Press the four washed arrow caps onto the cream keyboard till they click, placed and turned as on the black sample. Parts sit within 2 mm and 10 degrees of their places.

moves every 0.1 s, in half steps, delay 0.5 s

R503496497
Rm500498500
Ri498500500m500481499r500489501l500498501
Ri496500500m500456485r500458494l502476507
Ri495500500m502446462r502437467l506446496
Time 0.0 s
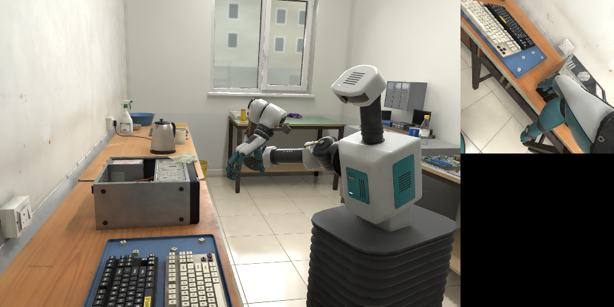C514 R519587534500600500411500454096t515488623i521606624m504606625r487607622l472604602e533588605

Rm502461457r503452448l507440467
Ri498500500m502485471l504464455
Rm501496488l501491467
Rm500499494l500501488
Rm500500496r500501495l501501495
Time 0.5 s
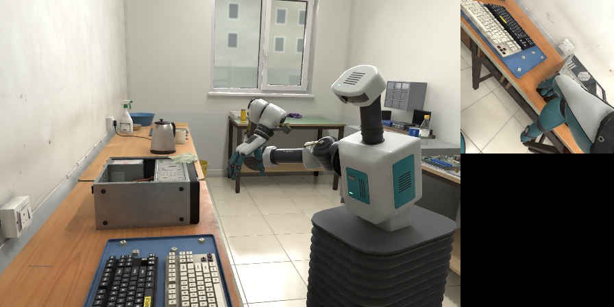C514 R519587534500600500411500454085t515488623i518605624m504570616r487574619l473587608e533588606

R503492497l501501496
R503486497r500500498e506490505
R503476497r500500499l500500499e508480506
R503468497499500502500e512472508
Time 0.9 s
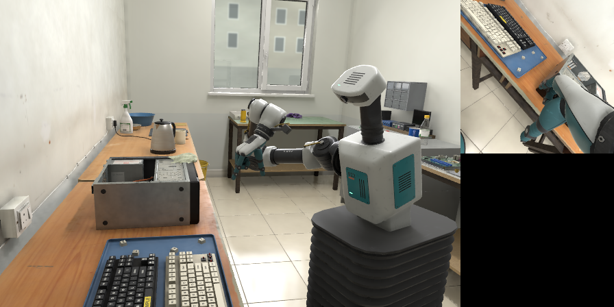C514 R519587534500600500411500454072t515488623i515605624m506543578r490540571l478538564e533588606

R505462498e512468503
R503454497e510466498
R503446497e508462493
R503440497e505462489
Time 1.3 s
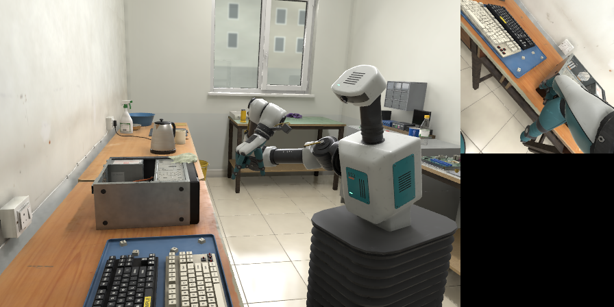C514 R519585534500600500411500454072t515488623i515606624m506544575r490540567l479539559e533586605

R503442497e507458494
R502446496e513456501
R501448498e517454506
R503450499e516456507
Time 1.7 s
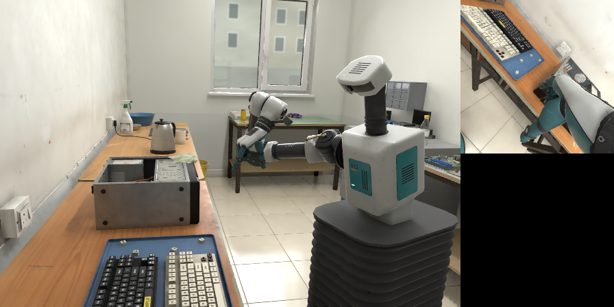C514 R519576534499600499411499454072t515488623i515606624m506544575r490540566l479539559e534580603

R503446497e515454507
R503446497e515452507
R505442498501500503500e514450508
R509436500500500504500e513444510
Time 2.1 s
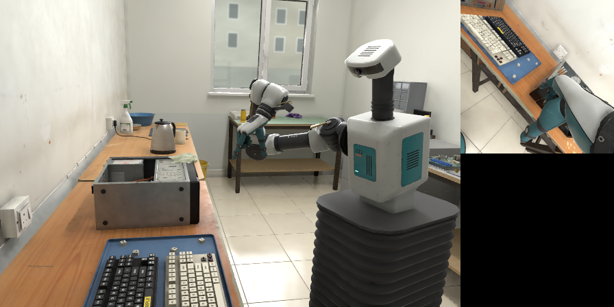C514 R519565534500600499411499454072t515488623i515606624m506544575r490540566l479539559e535572601

R510430502498500505500e512440512
R510434502e511442514
R510432502498502504500e511442514
R511432500498502505500e511440514
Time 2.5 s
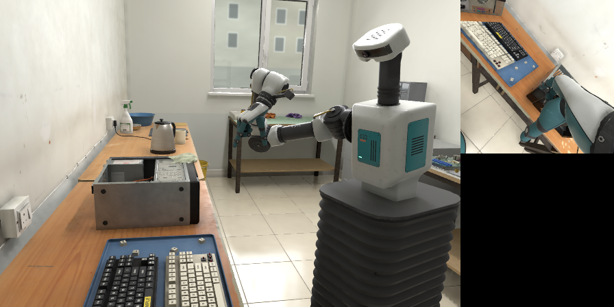C514 R520557534499600499411499454072t515488623i515606624m506544575r490540566l479539559e537563601

R511430500e511440514
R511432500498500504500e511440514
R511434500500500504500e511440514
R511436500e511442514
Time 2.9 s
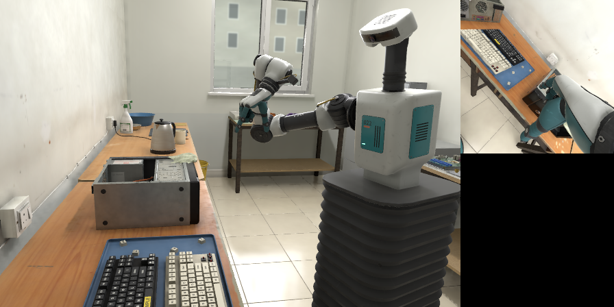C514 R521544535497600497412496454072t515488623i515606624m506544575r490540566l479539559e538552601

R509438500499500502500e511442514
R509436500499500502500e509442513
R507434499e509440513
R507436499501500503500e509442513
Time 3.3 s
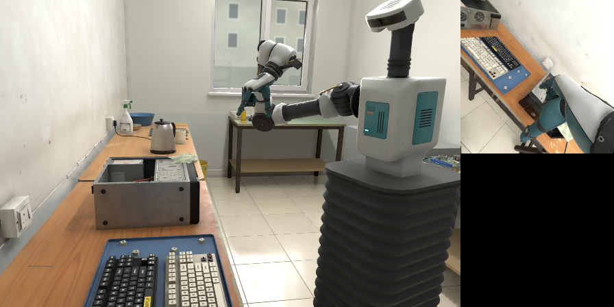C514 R522529536493600495412491454072t515488623i515606624m506544575r490540566l479539559e540540602

R507440499e509444513
R507442499501500503500e509444513
R505442498e509444513
R505442498e508444512
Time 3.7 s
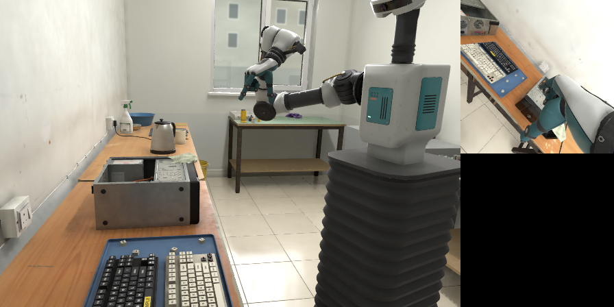C514 R524517537491599494412489454072t515488623i515606624m506544575r490540566l479539559e540529602

R503446497500502500500e508446512
R503454497e510450516
R503464497e514456522
R503474497e512468521
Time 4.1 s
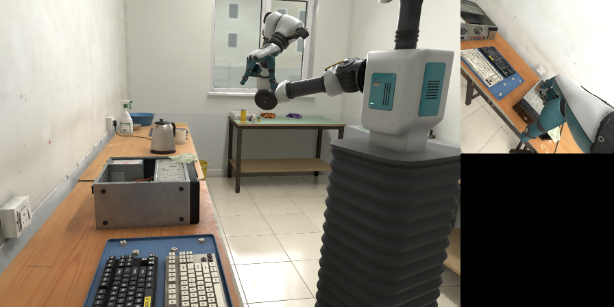C514 R524506537489599494412488454072t515488623i515606624m506544575r490540566l479539559e541518602

R502482495e507482514
hold
R500492496
hold
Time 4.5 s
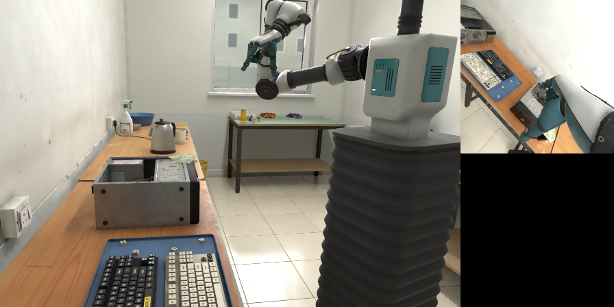C514 R525497537490599494412488455072t515488623i515606624m506544575r490540566l479539559e542509603

hold
hold
hold
R502496495498500499500
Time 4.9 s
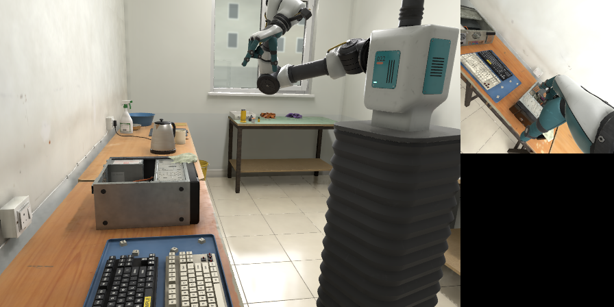C514 R525495537489599494412488454072t515488623i515606624m506544575r490540566l479539559e542507604

R501498487495500498500
R501502478489500491500
R498506466482500485500
R496512456476502480500
R496516446469504473500
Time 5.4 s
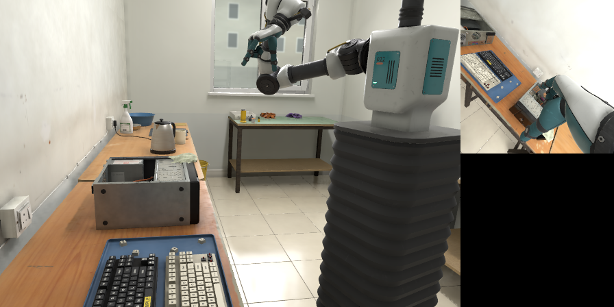C514 R525495537490599493412488455072t515488623i515606624m506544575r490540566l479539559e542507603

R497518439463506466500
R496520432456508460500
R493522429453512453500
R490524425450516445500
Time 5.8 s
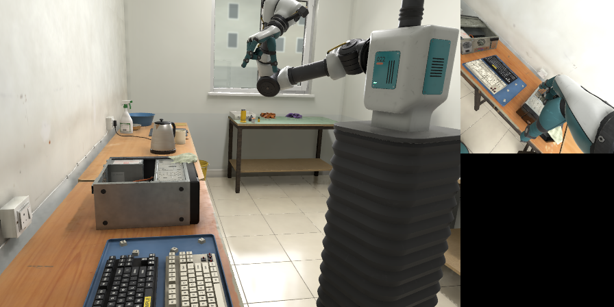C514 R524498530501598480410492457072t515488623i515606624m506544575r490540566l479539559e542510602

R485526423446522436500
R479530425443528428500
R470536430441532418500
R461544436440536409500
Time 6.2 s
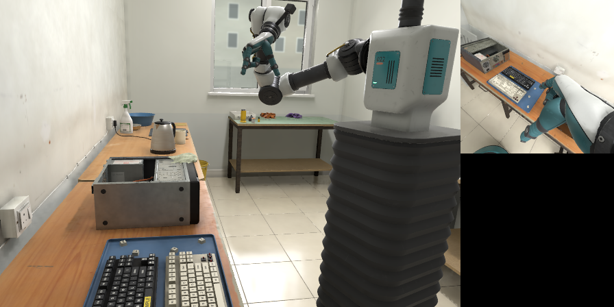C514 R524501517522587455408504462072t515488623i515606624m506544575r490540566l479539559e544519598

R450556446442542401500
R440568458442548395500
R429584472442552390500
R420594488439556387500
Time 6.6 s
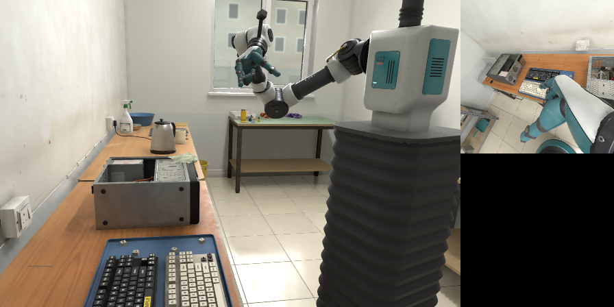C514 R519507500546537419414542471072t515488623i515606624m506544575r490540566l479539559e550533592

R412598506439558391500
R403598520435560396500
R395590534432560403500
R387578545430560411500
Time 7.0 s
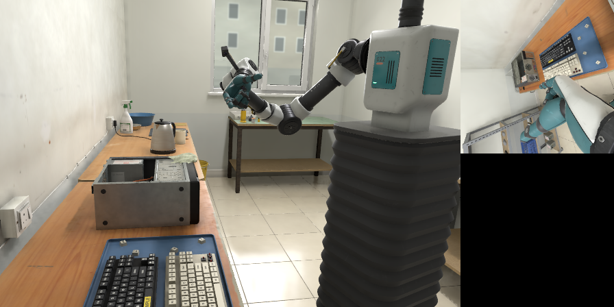C514 R507518492525480405446578469072t515488623i515606624m506544575r490540566l479539559e563549586

R381568554429562419500
R380560557430562427500
R382556556432562432500
R389556551433560435500
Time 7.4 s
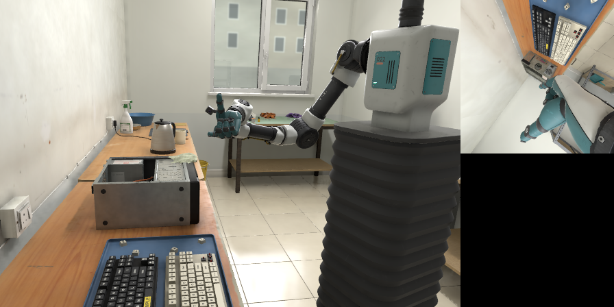C514 R485536496460445427491582444072t515488623i515606624m506544575r490540566l479539559e577559579

R402560537439556437500
R423566520444550439500
R440568501448544439500
R461570484452536441500
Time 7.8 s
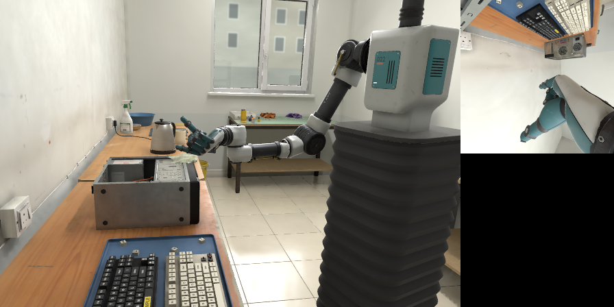C514 R459551510412457479496549413072t515488623i515606624m506544575r490540566l479539559e577561566

R477568468457532441500
R493568453461526441500
R508562440465520442500
R521556435469514447500
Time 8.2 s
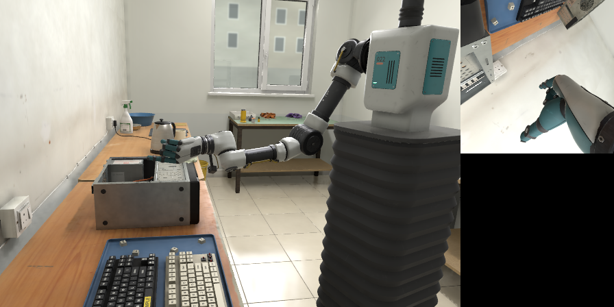C514 R442568517402499522478517404072t515488623i515606624m506544575r490540566l479539559e570557551

R531548433474510451500
R535538432477508454500
R539530434479506460500
R537522442483504464500
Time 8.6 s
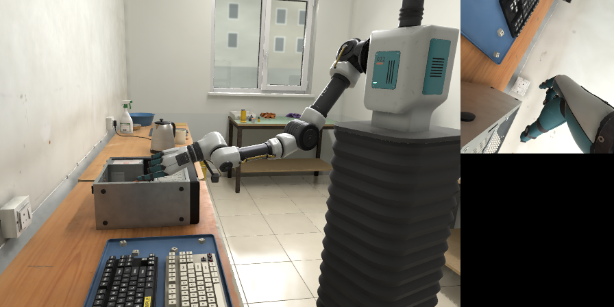C514 R441585510417545534464502407072t515488623i515606624m506544575r490540566l479539559e563550539

R537516448487500470500
R530508459489500475500
R526506468493500481500
R516500479494500489500
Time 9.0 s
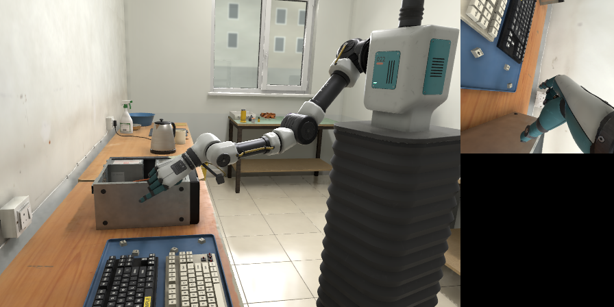C514 R449596495440576527458499409072t515488623i515606624m506544575r490540566l479539559e559543531

R511498490
R505496498499500497500
hold
hold
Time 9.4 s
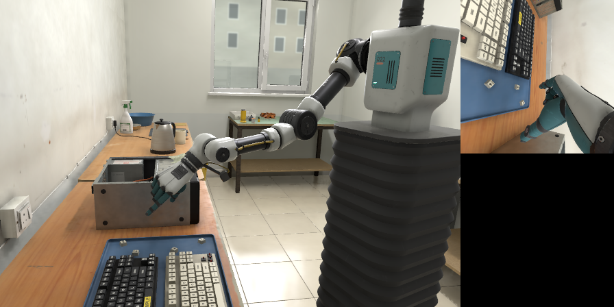C514 R454599487453586522457500409072t515488623i515606624m506544575r490540566l479539559e558539527

hold
hold
R503496499
B501499503
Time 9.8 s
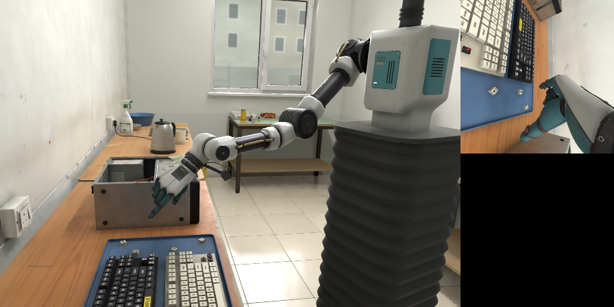C514 R455599486455587521458500409072t515488623i515606624m506544575r490540566l479539559e557539526

B504495513
B508490527
B512485541
B516482552
B519478562
B522475570
B523474574
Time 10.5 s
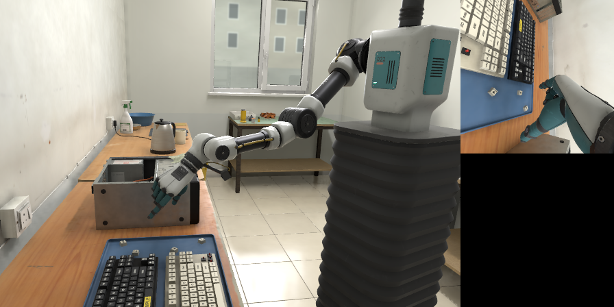C514 R455599480454587519461500408072t515488623i515606624m506544575r490540566l479539559e554539524

B524474576
B523475574
B521477567
B518479560
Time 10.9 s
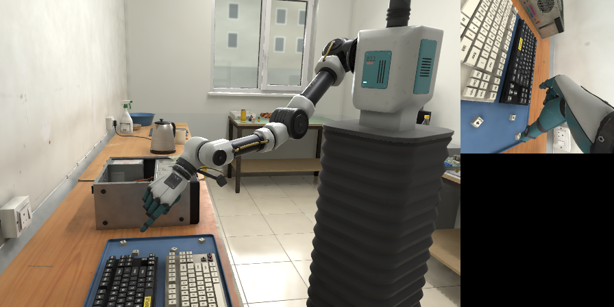C514 R453599458452587512475500403072t515488623i515606624m506544575r490540566l479539559e544539514

B515482552
B512487539
B508491524
B503496510
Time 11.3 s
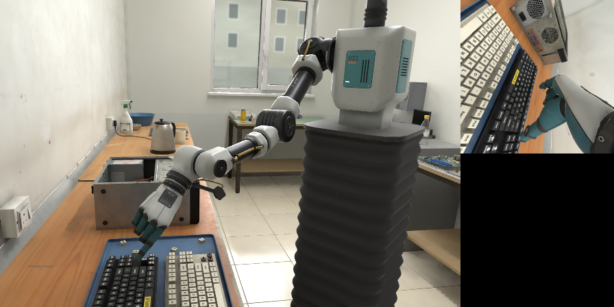C514 R458600421451587501499500400072t515488623i515606624m506544575r490540566l479539559e534539500

hold
hold
hold
hold
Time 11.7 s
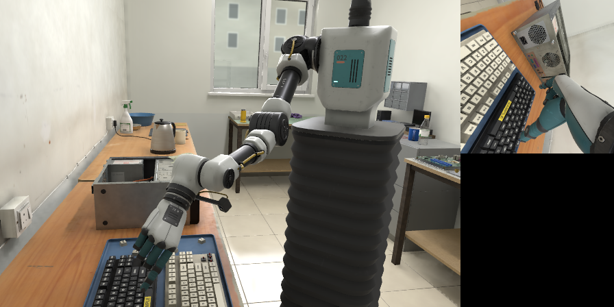C514 R464600403451587495511500401072t515488623i515606624m506544575r490540566l479539559e530539491

hold
hold
hold
hold
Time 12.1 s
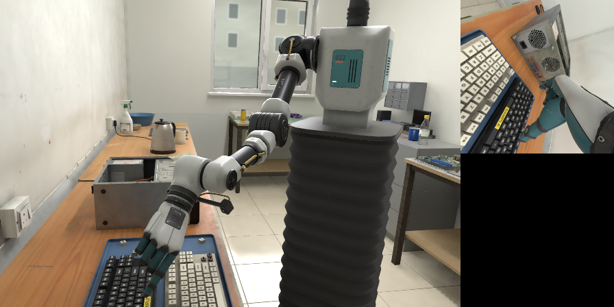C514 R465599403451587494512500401072t515488623i515606624m506544575r490540566l479539559e530539491

hold
R506498520501506498500t500511502i500489502
R510502542501512494500
R515510573500520489500t500513501i500486501
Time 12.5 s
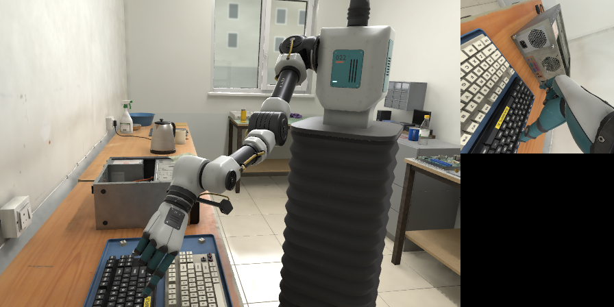C514 R464600403451587494512500401072t515488623i515606624m506544575r490540566l479539559e530539491

R518512592500526485500t500510500i500489500
R522516611499530482500t500508499i500490499
R523516618498534479500t500509499i500490499
R525520623498534479500t500510500i500488500
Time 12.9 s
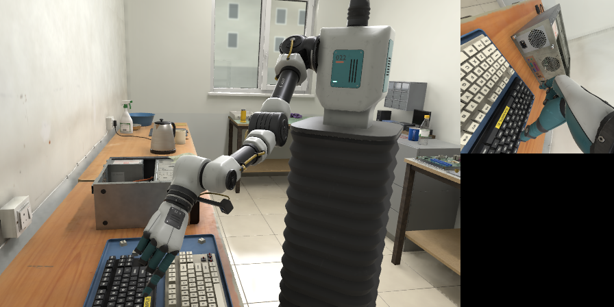C514 R465600407452588496508500400058t515496625i515596626m506544575r490540566l479539559e532543494

R523520624497536479500t500511500i500488500
R524522625496536480500t500510500i500489500
R524522627496536480500t500509500i500495500
R524522627494534480500t500508500i500496500
